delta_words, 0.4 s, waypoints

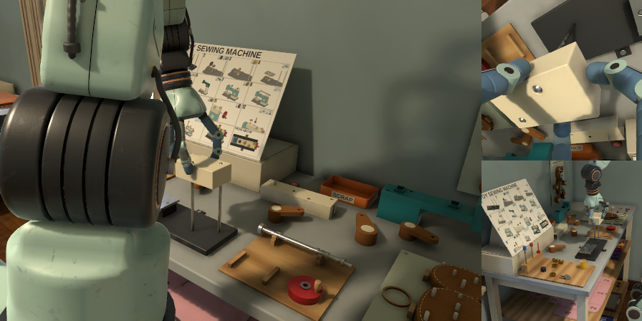R -82 283 692, 22 96 -19, 12 16 98, 58, tips 0 -39 147, 28 16 146, -34 20 147. Base. Camera 435, 2 37 93, 100 -5 0

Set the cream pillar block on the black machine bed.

R down 67 tipaway 0 close 15t500514496i493495498m515485494 B500500500
